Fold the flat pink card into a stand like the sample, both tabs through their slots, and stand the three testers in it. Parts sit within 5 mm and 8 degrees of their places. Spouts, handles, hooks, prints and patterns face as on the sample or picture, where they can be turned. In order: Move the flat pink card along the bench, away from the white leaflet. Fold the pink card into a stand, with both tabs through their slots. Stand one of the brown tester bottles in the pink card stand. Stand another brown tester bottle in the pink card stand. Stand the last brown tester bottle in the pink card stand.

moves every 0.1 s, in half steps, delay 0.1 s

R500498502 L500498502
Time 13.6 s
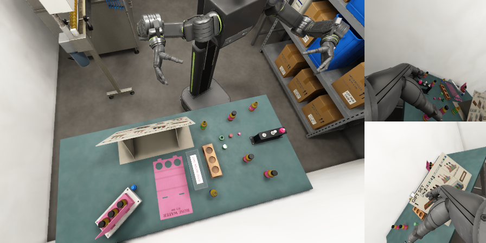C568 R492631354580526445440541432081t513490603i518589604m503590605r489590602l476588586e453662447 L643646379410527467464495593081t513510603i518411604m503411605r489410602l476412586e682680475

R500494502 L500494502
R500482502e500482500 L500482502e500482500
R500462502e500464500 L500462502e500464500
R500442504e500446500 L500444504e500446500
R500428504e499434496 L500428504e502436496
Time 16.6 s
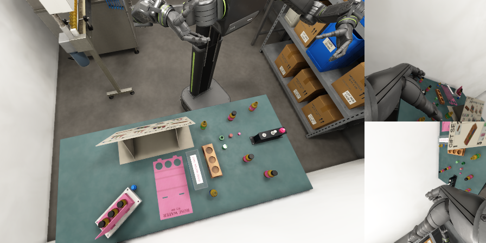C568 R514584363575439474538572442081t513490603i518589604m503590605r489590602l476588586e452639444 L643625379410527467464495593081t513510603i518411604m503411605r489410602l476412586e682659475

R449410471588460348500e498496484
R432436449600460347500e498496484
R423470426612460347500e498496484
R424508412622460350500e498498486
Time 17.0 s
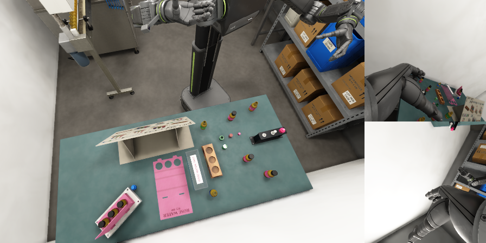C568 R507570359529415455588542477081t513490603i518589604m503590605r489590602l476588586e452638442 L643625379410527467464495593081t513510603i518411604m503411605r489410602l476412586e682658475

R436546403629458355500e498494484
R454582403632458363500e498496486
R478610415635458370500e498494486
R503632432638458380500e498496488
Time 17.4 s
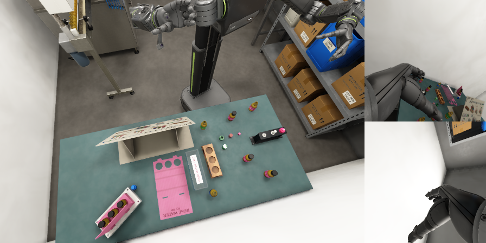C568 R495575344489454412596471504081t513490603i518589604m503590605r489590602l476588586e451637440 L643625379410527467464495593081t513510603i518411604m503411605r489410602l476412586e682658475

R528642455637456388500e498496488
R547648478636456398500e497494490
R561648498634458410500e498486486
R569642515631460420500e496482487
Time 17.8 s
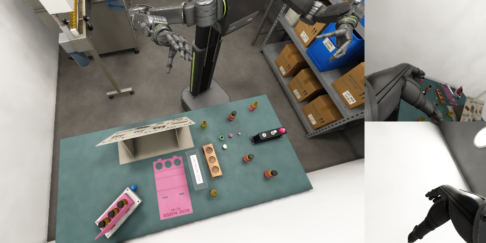C568 R498598333505526404562423482081t513490603i518589604m503590605r489590602l476588586e451637438 L643625379410527467464495593081t513510603i518411604m503411605r489410602l476412586e682659475

R569630529624464431500e496482483
R565612540612468440500e496482487
R559588548599472450500
R550566549584476458500
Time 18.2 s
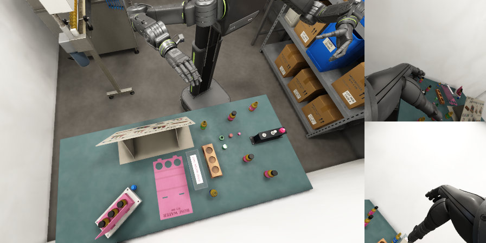C568 R510622338546572447537431438081t513490603i518589604m503590605r489590602l476588586e450634436 L643625379410527467464495593081t513510603i518411604m503411605r489410602l476412586e682658475

R539546545567480468500
R530530536549484476500
R519518525532488486500
R510508515517494492500
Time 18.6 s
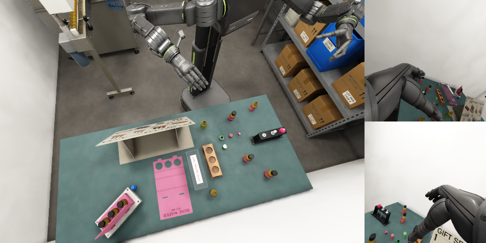C568 R517630345563575479533450420081t513490603i518589604m503590605r489590602l476588586e450633435 L643625379410527467464495593081t513510603i518411604m503411605r489410602l476412586e682658475

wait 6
R500498504
hold
hold
hold
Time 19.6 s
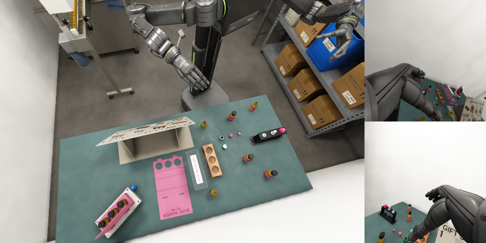C568 R518631346565574484534453418081t513490603i518589604m503590605r489590602l476588586e450633435 L643625379410527467464495593081t513510603i518411604m503411605r489410602l476412586e682658475

R500498504
Ri499500500m500493500r500498500
Ri497500500m500474495r500479500l501492504
Ri496500500m501455478r501453487l503466504
Ri496500500m502456461r502449465l506447487
Rm501473463r502466457l505455465
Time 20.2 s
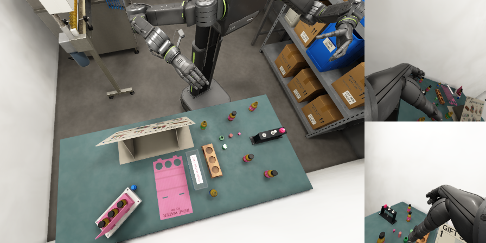C568 R518630347565574484534453418074t513490603i515589604m504564600r490568602l477577590e450633435 L643625379410527467464495593081t513510603i518411604m503411605r489410602l476412586e682658475

Rm501490478r501487468l503477462
Rm501498492r501498487l500496475
Rm500499497l500500493
Rr500500498l501500498
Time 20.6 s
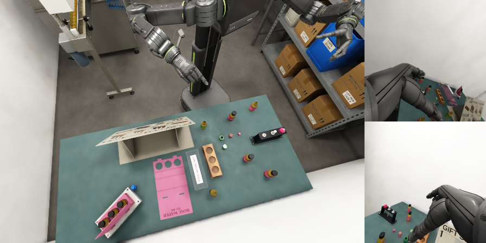C568 R518630347565574484534453418060t513489603i513588604m505537564r491534560l482532556e450633435 L643625379410527467464495593081t513510603i518411604m503411605r489410602l476412586e682658475

Rr500500496l501500498 Lr500502500
Li501500500m501500500r500521501l501508504
Rr500500498 Li502500500r501546487l503534504
Lm502500500r502551465l506553487
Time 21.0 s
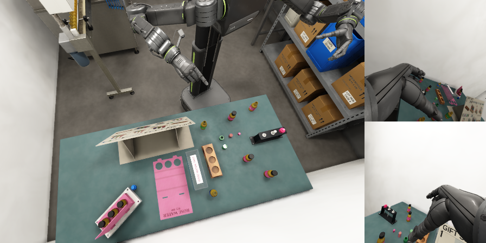C568 R518630347565574484534453418060t513489603i513588604m505536562r492533556l483532550e450633435 L643625379410527467464495593081t513510603i518411604m504411605r489421603l477416588e682658475

Lr502535454l505545465
Lr501513466l503524462
Lr501502487l500503476
Lr500500498l500500493
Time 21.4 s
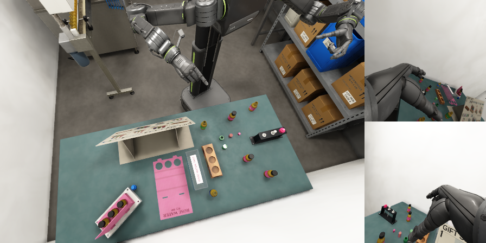C568 R518630347565574484534453418060t513489603i513588604m505536562r492533556l483532550e450633435 L643625379410527467464495593081t513510603i520411604m505411605r491466560l482468560e682658475

Lr500500498l501500498
Ll501500497 B499497501
Ll500500498 B498491502
Ll500500499 B497484504
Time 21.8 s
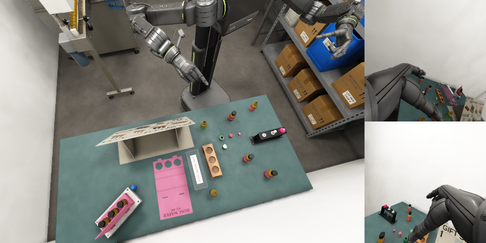C568 R518630346565575484534453418060t513489603i513588604m505536562r492533556l483532550e449633435 L643625379410527467464495593081t513511603i520411604m505411605r492466556l482468551e682658475

Ll500500499 B497478506
B496472507
B494467509
B493462510
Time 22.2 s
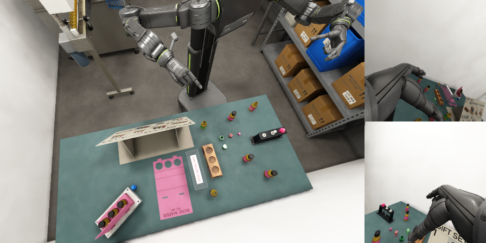C568 R511630342565575485535453419060t513489603i513588604m505536562r492533556l483532550e442633430 L635625376410527465463495593081t513511603i520411604m505411605r492466556l482468550e674658474

B493456512
B492451513
B491447514
B491443515
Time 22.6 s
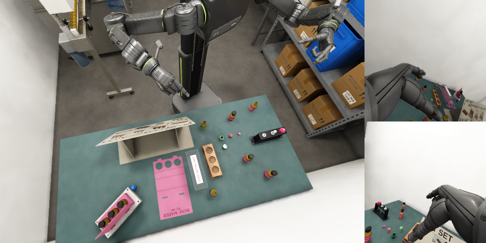C568 R498630333565575488538453420060t513489603i513588604m505536562r492533556l483532550e427633419 L621625372411527462459495591081t513511603i520411604m505411605r492466556l482468550e657658470

B491439516
B490436517
B489434517
B489432518
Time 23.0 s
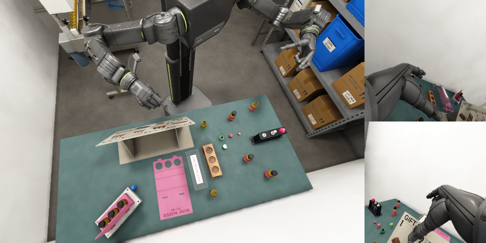C568 R481630319566575491542453422060t513489603i513588604m505536562r492533556l483532550e407633402 L602625364413527458455495589081t513511603i520411604m505411605r492466556l482468550e635659464

B489431518
B489430518
B489430518
B489430519
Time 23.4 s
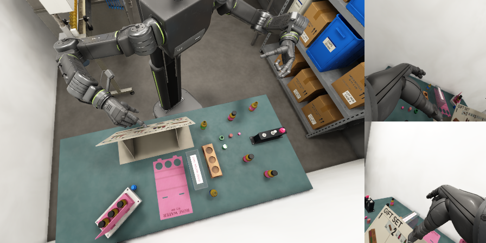C568 R463630303566574494546453424060t513489603i513588604m505536562r492533556l483532550e385633382 L581625354416527454451495587081t513511603i520411604m505411605r492466556l482468550e609659456

B489430519
B489432518
B489434517
B489437517
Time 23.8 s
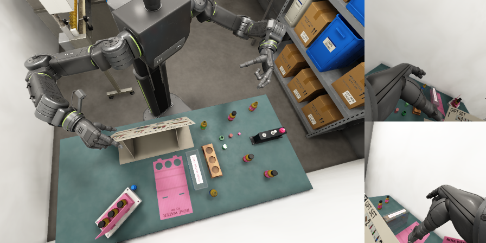C568 R445631286567574498550453427060t513489603i513588604m505536562r492533556l483532550e363633361 L561625343418527449446495584081t513511603i520411604m505411605r492466556l482468550e583659447

B490439516
B491443515
B492447514
B492451513
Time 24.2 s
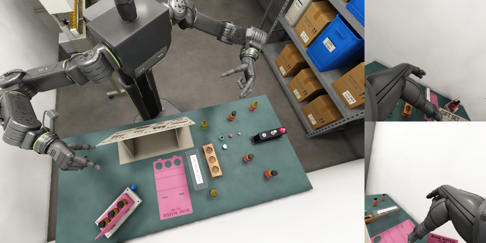C568 R432630272567574501553453429060t513489603i513588604m505536562r492533556l483532550e345633341 L546625334420527446443495582081t513511603i520411604m505411605r492466556l482468550e560659437

L503500504 B492456511
B493461510
B495467509
B496472508
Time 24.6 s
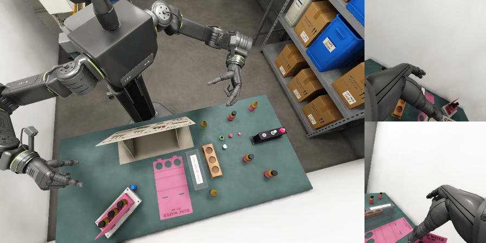C568 R421631259567574503555453431060t513489603i513588604m505536562r492533556l483532550e332633327 L532625325422527443440495580081t513511603i520411604m505411605r492466556l482468550e544659430

B496479506
B497485504
B498491502
hold
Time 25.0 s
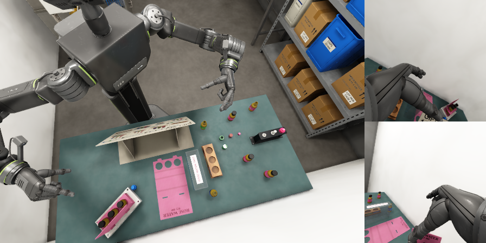C568 R417631254567574504556453432060t513489603i513588604m505536562r492533556l483532550e326633319 L527625321423527442438495579081t513511603i520411604m505411605r492466556l482468550e536659426

hold
hold
hold
hold
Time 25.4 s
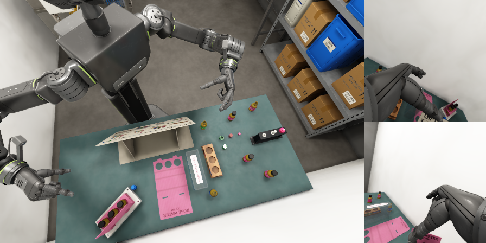C568 R417630254567575504556453432060t513489603i513588604m505536562r492533556l483532550e325633318 L527625322423527442438495579081t513511603i520411604m505411605r492466556l482468550e535659425

hold
hold
hold
hold
R528516505497490508500t500504501i500496501
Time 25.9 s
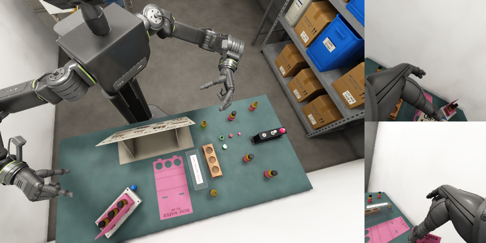C568 R416630254567574504556453432060t513489603i513588604m505536562r492533556l483532550e325633318 L526625321423527442438495579081t513511603i520411604m505411605r492466556l482468550e535659425

R556536507494478515500t500508501i500491498
R584554507491466521500t500511497i500488492
R598562506491462525500t500513491i500490490
R604568507491460527500t500512487i500491488
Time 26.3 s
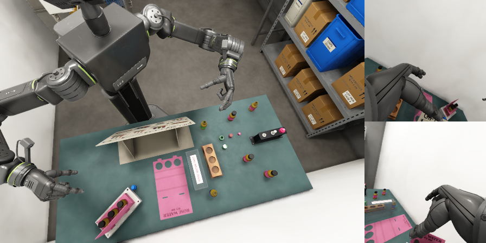C568 R421633254563577507562455436051t513495604i513580606m505536562r492533556l483532550e327631312 L526625322423527442438495579081t513511603i520411604m505411605r492466556l482468550e535659425

R607570511490458529500t500510489i500490493
R607570513488458529500t501511494i501490496
R607570513488458529500t501510497i501491498
R607572515488458529500t501507499
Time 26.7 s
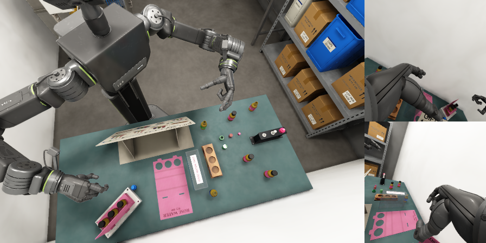C568 R438645255547587516582464456027t513511592i513565592m505536562r492533556l483532550e335626294 L527625321423527442438495579081t513511603i520411604m505411605r492466556l482468550e535658425

R607578517488458529500t500503500i501495500
R606586525488458529500
R603594533488458529500
R597602544489460527500t500502500
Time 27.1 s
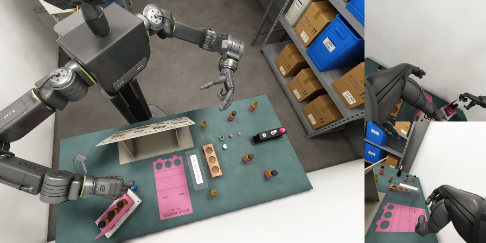C568 R454657257529594520594476478017t514518591i514558592m505536562r492533556l483532550e349624277 L527625321423527442438495579081t513511603i520411604m505411605r492466556l482468550e535658425

R590608554489462527500t500503500
R581614559489464525500t500504498i500495498r500501499l500500499
R573616562489468523500t500501500i499500500l500501500e617518452
R559618560488474519500e603520465
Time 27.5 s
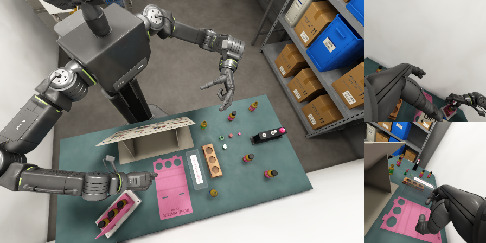C568 R468674263510598519599490499013t514521591i515557591m505536562r492533556l483532550e367625265 L527625321423527442438495579081t513511603i520411604m505411605r492466556l482468550e535658425

R545618558484478514500e590524475
R526618552479486507500i500501500r500500501e570528485
R510616546475492503500
R501598536476496497500l500499500
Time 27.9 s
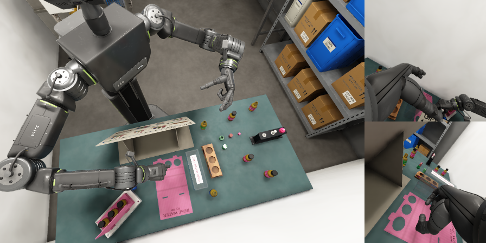C568 R476692271499599512599499512013t514521591i514557592m505536562r492534555l482533550e382629260 L527625322423527442438495579081t513511603i520411604m505411605r492466556l482468550e535658426

R496578530480498496500t500500499
R498554520
R497534510
hold
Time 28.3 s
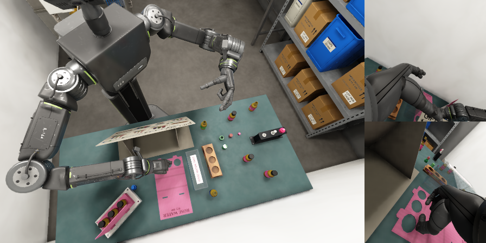C568 R476706275500600501599500514013t514521590i514557592m505536562r492534556l482532550e386633260 L527625322423527442438495579081t513511603i520411604m505411605r492466556l482468550e535658425

hold
hold
hold
R500514502
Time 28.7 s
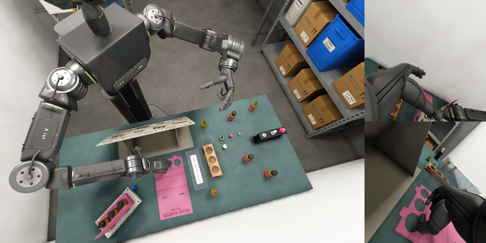C568 R476708276500600500599500514013t514521590i514557592m505536562r492534556l482532550e386634260 L527625322423527442438495579081t513511603i520411604m505411605r492466556l482468550e535658425

R500528502500500502500
R500540500
R500542500
R498536500
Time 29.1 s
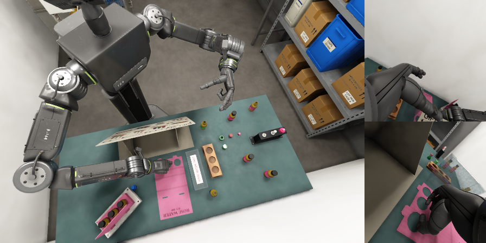C568 R476711276500600500599500514013t514521590i514557592m505536562r492534556l482532550e387636260 L527625322423527442438495579081t513511603i520411604m505411605r492466556l482468550e535658425

R498526502
R498516504
hold
hold
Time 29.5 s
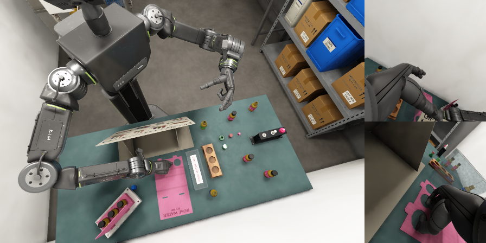C568 R476716275500600500599500514013t514521590i514557591m505536562r492534556l482532550e389638260 L527625322423527442438495579081t513511603i520411604m505411605r492466556l482468550e535658425

R498504502i500501501
hold
Rt501501501i500502502
Rt501502501i500499502
Rt501504501i500496502
Rt501505500i500496501
Ri500496501
Ri500496501
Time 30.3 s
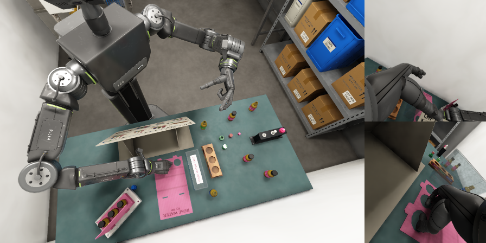C568 R477716275500600500599500514009t514524590i515554591m505536562r492534556l482532550e389638260 L527625322423527442438495579081t513511603i520411604m505411605r492466556l482468550e535658425

Rt500502500i500496501
Ri501496501
Rt500502500i501496501
Rt500502500i500496501
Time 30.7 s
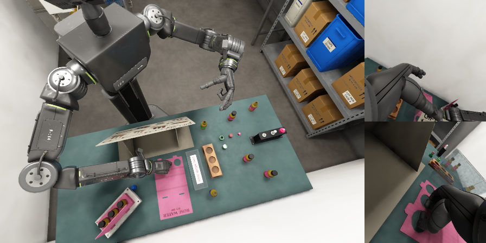C568 R477716276500600500599500514004t515526590i515551591m505536562r492534556l482532550e389638260 L527625322423527442438495579081t513511603i520411604m505411605r492466556l482468550e535658425

Rt500503501i500496501
Rt500503501i500496501
Rt500501500i500499500r500500499
Rt501503498i501497498m500500498r500500498l500501498
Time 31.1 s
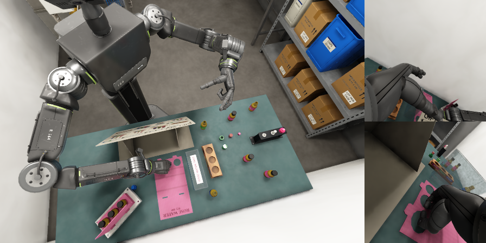C568 R477716276500600500599500514001t515528591i516547592m505536562r492534556l482532550e389638260 L527625322423527442438495579081t513511603i520411604m505411605r492466556l482468550e535658425

Rt501504497i501496497m500500497l501500498
Rt501505498i501495498r500500497
R496498501t500505498m500500497l501500498
R496492501m500500497r500500498
R496482500502500500500r500500498l500500498
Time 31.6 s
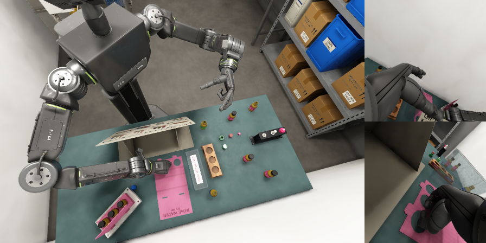C568 R477716275500600500599500514001t515528590i516548591m505536559r492534553l483533548e389638260 L527625322423527442438495579081t513511603i520411604m505411605r492466556l482468550e535658425

R496474500504500500500m500500497r500500498l500500498
R496466500506500501500
R494464499506500501500m500500498r500500498l500500498
R494464499506500501500
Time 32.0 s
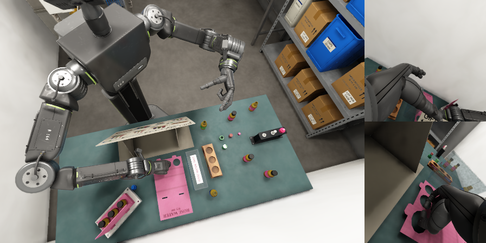C568 R476713275499600502599500514001t515528590i516547592m505536555r492534551l483533546e388636260 L527625321423527442438495579081t513511603i520411604m505411605r492466556l482468550e535658425

R496468498m500501498r500500498l500501498
R496476500504500500500e500484498
R498484500
Rm500501499r499501499l500501499
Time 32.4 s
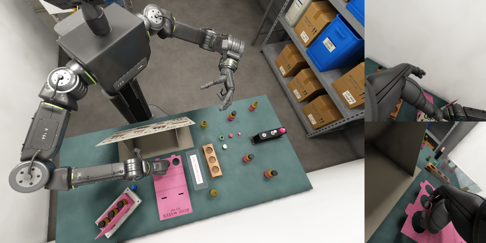C568 R476708275499600504599500514001t515528590i516547592m505537553r492534549l482534544e386634260 L527625322423527442438495579081t513511603i520411604m505411605r492466556l482468550e535658425

hold
hold
hold
R498484500502500500500t501506498i501494497r500501499
R498472498504500500500t501508496i501492495
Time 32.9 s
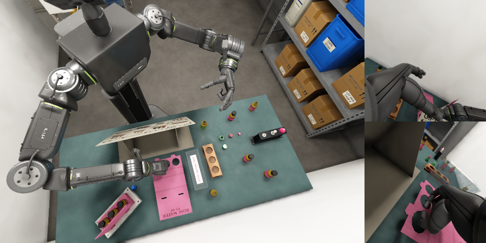C568 R476707275499600505599500514002t515528590i516547592m505538553r491535548l482535543e386633260 L527625322423527442438495579081t513511603i520411604m505411605r492466556l482468550e535659425

R499460496506500501500
R499456496506500501500t501509496i501491495r500501500
R499456496506500501500
R499460496506500501500
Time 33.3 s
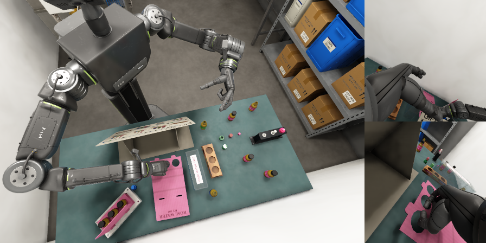C568 R475704274499600507599500514002t515528590i515547592m505538552r491535547l482535543e385631260 L527625322423527442438495579081t513511603i520411604m505411605r492466556l482468550e535659425

R498470498
R498480500
hold
hold
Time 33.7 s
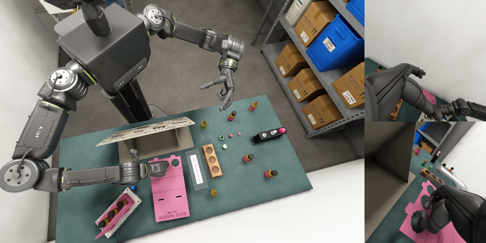C568 R475698274498599510599500514002t515528591i515547592m505538552r491536547l482535543e383630260 L527625322423527442438495579081t513511603i520411604m505411605r492466556l482468550e535659425

hold
hold
R500478498504500500500
R500456496506500501500
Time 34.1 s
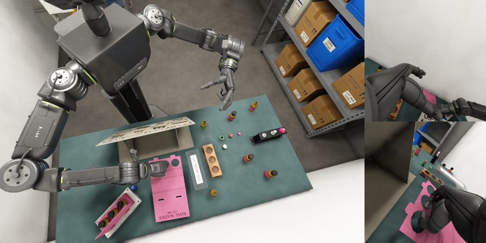C568 R475697273498599510599500514002t515528591i515547592m505538552r491536547l482535543e383630260 L527625322423527442438495579081t513511603i520411604m505411605r492466556l482468550e535659425

R501430494510500501500
R499414494510500501500
R499402496508500501500
R498394498506500501500
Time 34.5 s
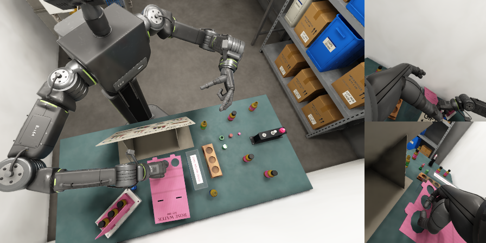C568 R475687272498599515599500514002t515528591i515547592m505538552r491536547l482535543e382628260 L527625322423527442438495579081t513511603i520411604m505411605r492466556l482468550e535659425

R498390500e492466501 Le500500500
R498388500
R498386502
R498386502
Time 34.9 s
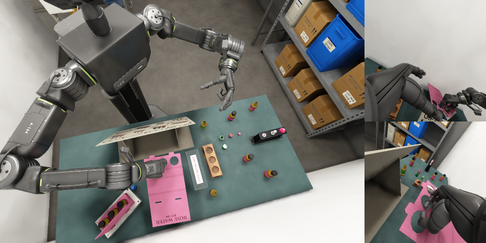C568 R475671272498599517599500513002t515528591i516547592m505538552r491536547l482535543e380623261 L527625322423527442438495579081t513511603i520411604m505411605r492466556l482468550e535658425

R496386501
R498388502
R498394502
R498406502
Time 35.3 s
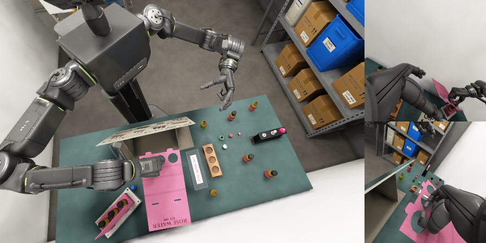C568 R475654272498599517599500514002t515528591i516547592m505538552r491536547l482535543e379619261 L527625322423527442438495579081t513511603i520411604m505411605r492466556l482468550e535658425

R498430502
R498454504
hold
hold
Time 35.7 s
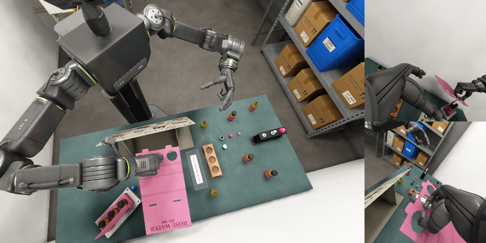C568 R475643272498599517599500514002t515528591i516547592m505538552r491536547l482535543e380616261 L527625322423527442438495579081t513511603i520411604m505411605r492466556l482468550e535658425

hold
hold
hold
B498499500
B493496501
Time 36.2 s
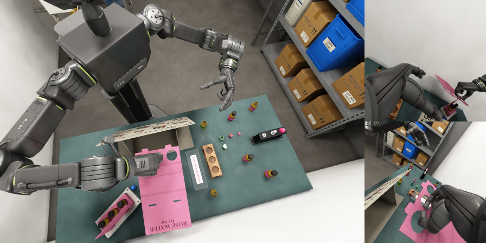C568 R475643272498599517599500514002t515528591i516547592m505538552r491536547l482535543e380615261 L527625322423527442438495579081t513511603i520411604m505411605r492466556l482468550e535658425

B486491502
R494496503500500500500 B478486503
R490496501 B470481503
B463477504
